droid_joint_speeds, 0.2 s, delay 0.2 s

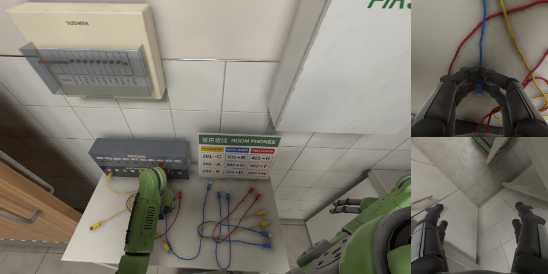R joints 66 -13 58 71 114 155 8, 243 -562 980, 0 0 -100, 77 64 0, 126, tips 18 -74 147, 18 74 147, -18 74 147, -18 -74 147. L joints -10 -10 19 95 132 132 58, 414 137 856, 0 0 -100, -10 99 0, 0, tips 18 4 145, 18 -6 146, -18 -13 146, -18 12 146. Torso joints 806. Base. Camera 110 -10 1651, 66 -7 -75, -11 -99 0

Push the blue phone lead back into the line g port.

[0.00, 0.00, 0.00, 0.00, 0.00, 0.00, 0.00, 0.00, 0.000, 0.000, 0.000, 0.000, 0.000, 0.000, 0.000, 0.000, 0.000, 0.000, 0.000, 0.000, 0.04, -0.19, 0.24, 0.21, -0.20, 0.28, -0.40, 1.00, 0.000, 0.000, 0.000, 0.000, 0.000, 0.000, 0.000, 0.000, 0.000, 0.000, 0.000, 0.000, 0.000, 0.000, 0.000, 0.00]
